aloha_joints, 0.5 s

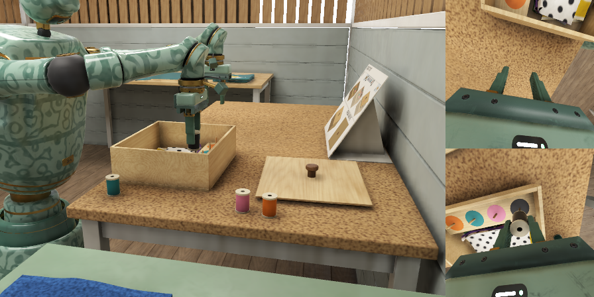R joints 109 18 -86 68 131 -119 90, 623 -109 926, 1 -1 -100, 0 -100 1, 33. L joints 105 41 -74 86 139 -135 6, 582 250 961, 0 0 -100, -100 0 0, 46. Torso joints 203. Base. Camera 945 -1075 1202, -23 93 -29, 97 24 0
[1.835, 0.712, -1.291, 1.503, 2.434, -2.360, 0.100, 0.41, 1.897, 0.312, -1.502, 1.185, 2.289, -2.070, 1.578, 0.30, 0.203, 0.000, 0.000, 0.000]

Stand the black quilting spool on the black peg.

[1.839, 0.713, -1.292, 1.505, 2.438, -2.362, 0.103, 0.41, 1.862, 0.319, -1.476, 1.201, 2.251, -2.066, 1.581, 0.27, 0.202, 0.000, 0.000, 0.000]
